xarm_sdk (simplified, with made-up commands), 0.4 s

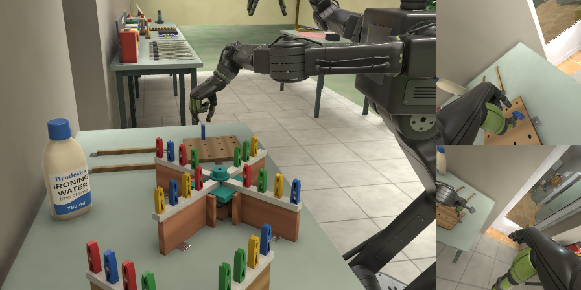R 353 -383 383, 0 0 -100, 100 0 0, 96, tips 15 -12 123, 21 106 124, 4 106 125, -13 107 122, -28 104 102. L 571 -101 83, 1 0 -100, -98 -22 -1, 10, tips 15 -29 125, 15 -64 126, 6 -43 74, -10 -40 66, -22 -39 59. Base. Camera 506 1062 464, 1 -93 -38, -100 -2 0
right.set_servo_cartesian([352.7, -383.4, 382.9, -179.7, -0.2, 90.0])
right.set_gripper_position(850)
right.move_thumb(14.9, -12.1, 123.1)
right.move_index(21.1, 105.7, 124.2)
right.move_middle(3.9, 106.3, 125.3)
right.move_ring(-12.5, 106.7, 121.6)
right.move_little(-28.2, 104.4, 102.2)
left.set_servo_cartesian([571.5, -101.4, 83.2, -179.5, -0.3, -77.4])
left.set_gripper_position(87)
left.move_thumb(14.6, -29.1, 124.7)
left.move_index(15.4, -64.4, 125.5)
left.move_middle(6.1, -43.4, 74.2)
left.move_ring(-9.7, -40.2, 65.9)
left.move_little(-21.5, -38.8, 59.3)
base.move(0.0, 0.0, 0.0)

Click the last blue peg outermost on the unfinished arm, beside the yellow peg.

right.set_servo_cartesian([352.7, -383.2, 382.9, -179.7, -0.1, 90.0])
right.move_thumb(14.9, -12.0, 123.1)
left.set_servo_cartesian([571.7, -101.4, 59.4, -179.5, -0.3, -77.4])
left.set_gripper_position(62)
left.move_thumb(15.6, -31.1, 123.7)
left.move_index(15.4, -62.4, 125.0)
left.move_middle(6.1, -43.9, 74.2)
left.move_ring(-9.8, -40.2, 65.9)
left.move_little(-20.6, -38.8, 58.6)
base.move(0.1, 0.0, 0.0)
